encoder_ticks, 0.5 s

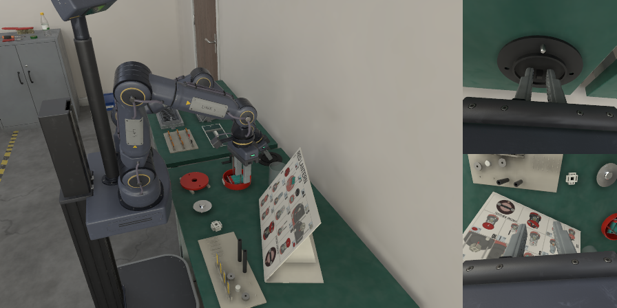R joints 1 5 -9 105 -20 68 -13, 380 -328 312, 0 0 -100, -19 98 0, 40. L joints -10 73 -21 68 -10 11 13, 697 167 20, 50 0 -86, -1 100 -1, 19. Torso joints 584. Base. Camera 59 -1211 983, 26 81 -53, 95 -31 -1
2055,2100,1946,3244,1816,2821,1895,40,1933,2877,1812,2826,1936,2172,2197,19,584,0,0,2048

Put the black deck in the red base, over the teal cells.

2055,2101,1946,3244,1816,2822,1895,40,1933,2877,1813,2827,1936,2172,2197,0,584,0,0,2048
